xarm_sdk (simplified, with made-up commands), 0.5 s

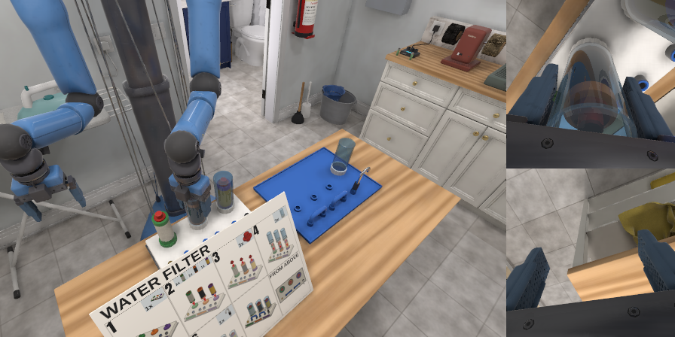R 351 -343 148, 0 0 -100, 0 100 0, 94. L 483 -19 111, 0 0 -100, 77 63 0, 66. Base. Camera 973 -104 727, -63 35 -70, 47 88 2
right.set_servo_cartesian([351.3, -343.2, 148.1, -179.9, 0.1, 179.9])
right.set_gripper_position(850)
left.set_servo_cartesian([482.5, -19.1, 110.8, 179.9, -0.1, 129.3])
left.set_gripper_position(596)
base.move(0.0, 0.0, 0.0)

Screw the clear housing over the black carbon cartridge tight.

right.set_servo_cartesian([351.4, -343.2, 148.1, -179.9, 0.1, 179.9])
left.set_servo_cartesian([482.8, -19.2, 110.3, 179.8, -0.1, 187.8])
base.move(0.0, -0.1, 0.0)
